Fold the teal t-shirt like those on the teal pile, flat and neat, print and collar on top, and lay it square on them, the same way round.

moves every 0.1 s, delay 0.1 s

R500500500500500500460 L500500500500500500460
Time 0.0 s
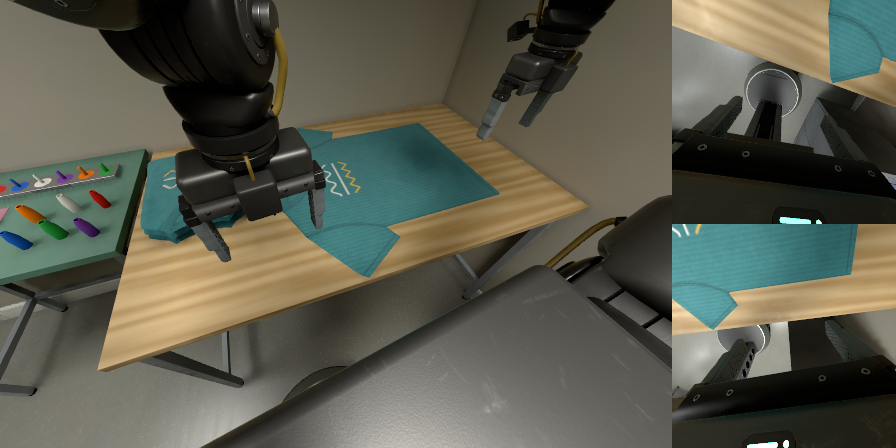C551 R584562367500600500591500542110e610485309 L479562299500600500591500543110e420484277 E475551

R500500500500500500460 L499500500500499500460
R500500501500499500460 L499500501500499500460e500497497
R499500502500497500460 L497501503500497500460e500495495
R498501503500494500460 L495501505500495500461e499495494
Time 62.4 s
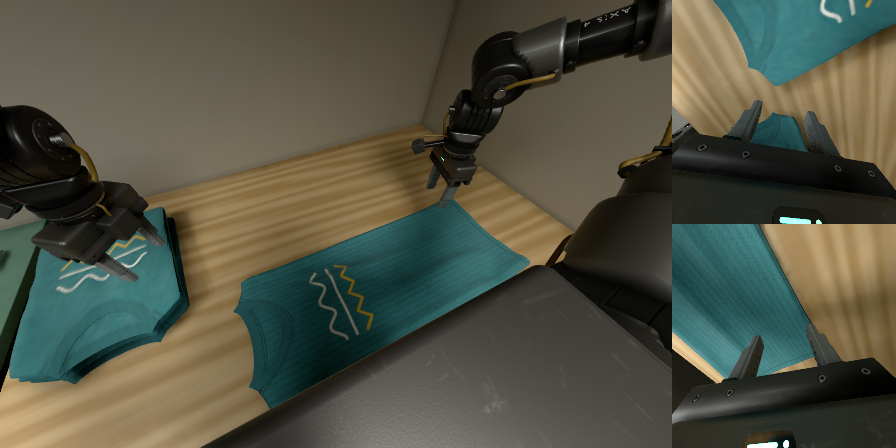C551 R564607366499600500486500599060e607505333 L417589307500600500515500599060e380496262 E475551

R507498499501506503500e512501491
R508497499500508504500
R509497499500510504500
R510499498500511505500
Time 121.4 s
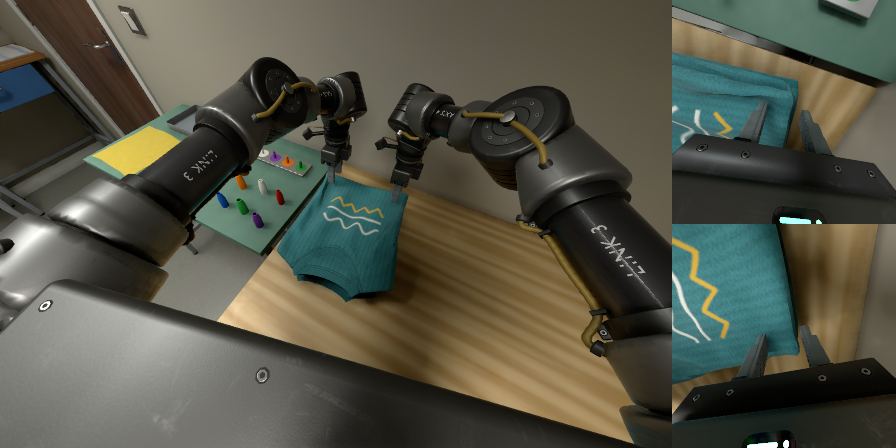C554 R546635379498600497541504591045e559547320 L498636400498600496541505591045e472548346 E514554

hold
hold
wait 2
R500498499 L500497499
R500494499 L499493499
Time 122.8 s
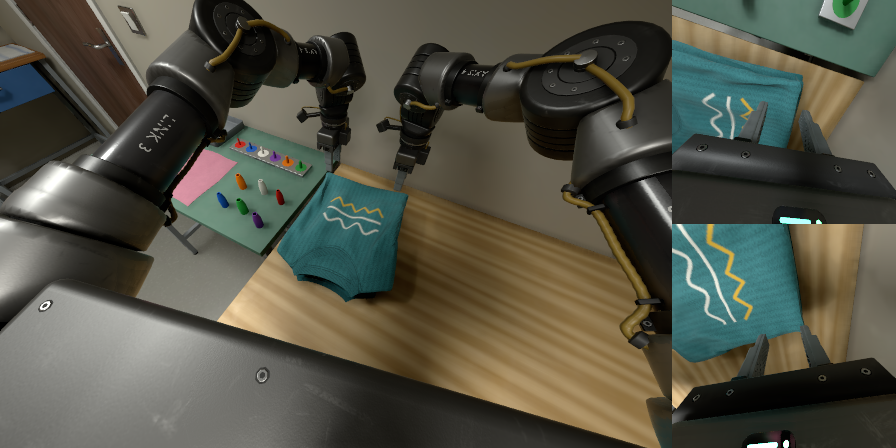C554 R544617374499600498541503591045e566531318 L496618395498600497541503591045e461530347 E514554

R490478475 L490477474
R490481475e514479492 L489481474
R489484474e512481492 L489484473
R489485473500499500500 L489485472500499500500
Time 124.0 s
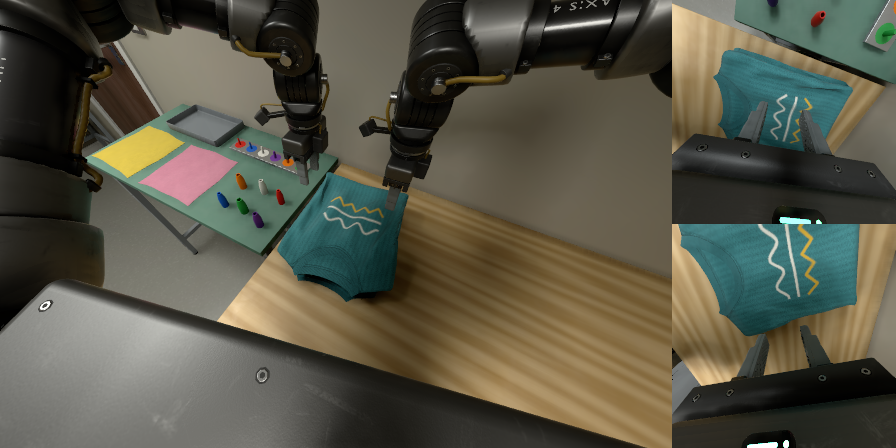C554 R530599341500600500539500592045e581512311 L482599361499600500538500593045e428510343 E514554

R498500497
R500500499
hold
hold
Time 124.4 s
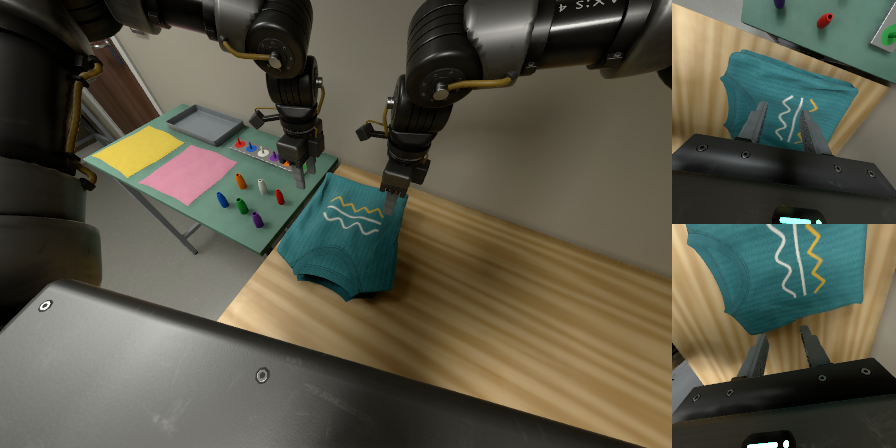C554 R529599339500600500539500592045e581511310 L481599358499600500538501592045e426510343 E514554

hold
hold
R498495496500500500540 L498495495500500500540
R496490491500500500540 L496489490500500500540
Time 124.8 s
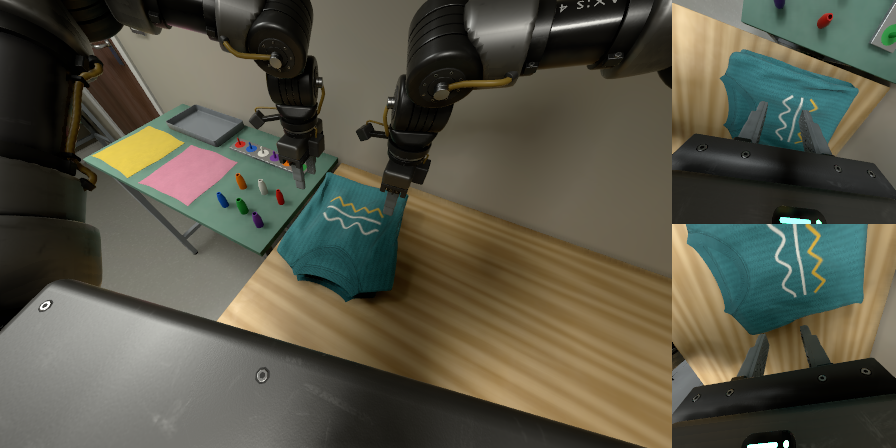C554 R529599339500600500539500592045e581510310 L481599358499600499538501592045e425510342 E514554

R493483484500500500540e497480490 L494482484500500500540
R491478478500500500540e496474486 L492478480500500500540e489478486
R490475476500500500534e497475486 L491475477500500500532e488475483
R490475477 L491475477e486478484
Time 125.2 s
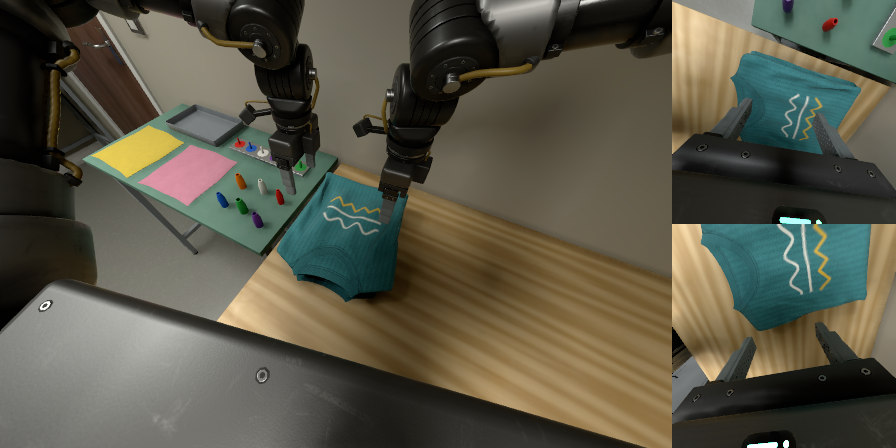C555 R527592333500600500539500592091e580504306 L479593352499600499538501592092e422504339 E514554

R491475478 L491475478500500500500
R491477479 L491477479
R493482483 L493481482
R495487487 L495486487
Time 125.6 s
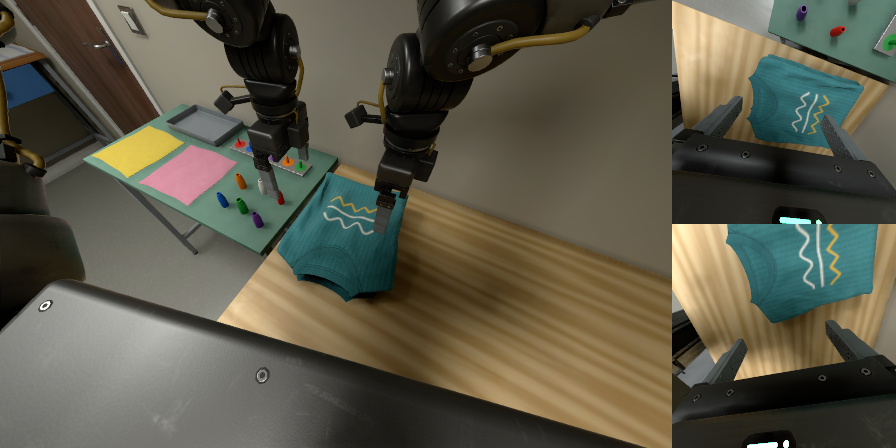C554 R523582324500600500539500592110e579496302 L475583343500600500538500592110e416496333 E514554

R497493493 L498493494
hold
R501500501 L500500501
L500500500
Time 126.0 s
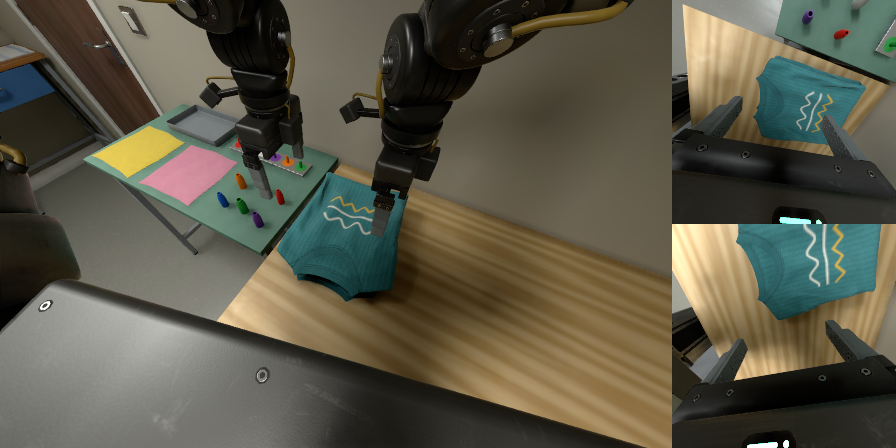C554 R521579320500600500539500592110e579494300 L474579340500600500538500592110e414494330 E514554

hold
hold
hold
hold
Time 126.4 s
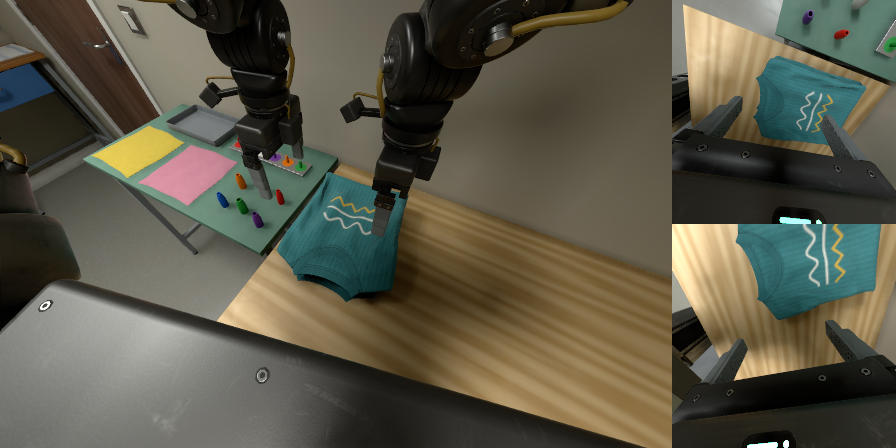C554 R522579320500600500539500592110e579494300 L474579340499600500538500592110e414494331 E514554

hold
hold
hold
hold
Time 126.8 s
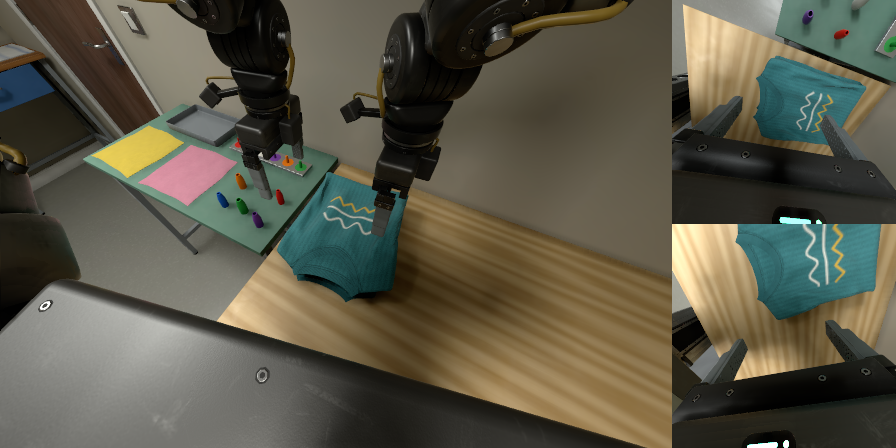C554 R522579320500600500539500592110e579494300 L474579339499600500538501592110e414494330 E514554

L500500500
hold
hold
hold
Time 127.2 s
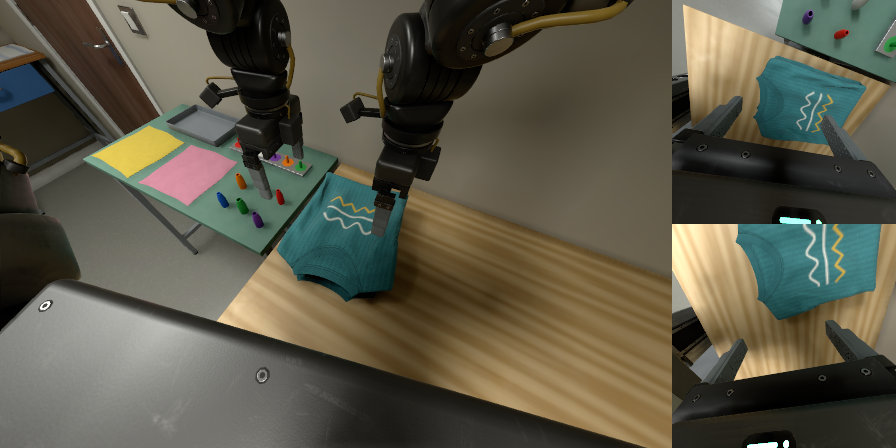C554 R522579320500600500539500592110e579494300 L474579340499600500538501592110e414494330 E514554

hold
hold
hold
hold
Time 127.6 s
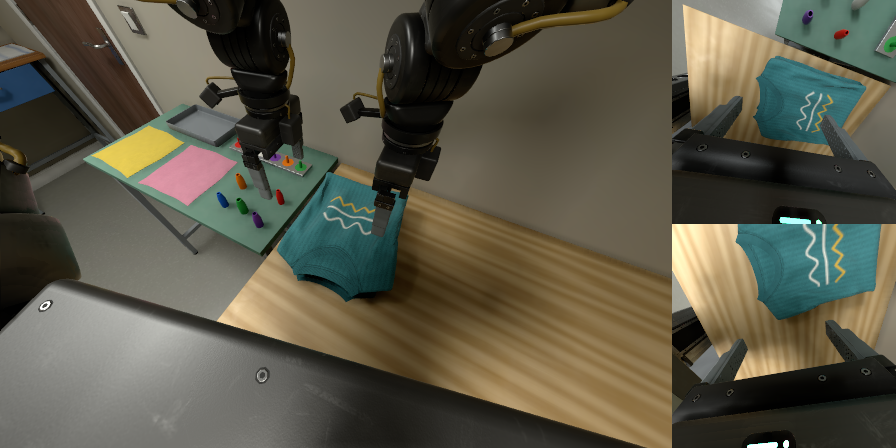C554 R522579320500600500539500592110e579494300 L474579340499600500538501592110e414494330 E514554

done
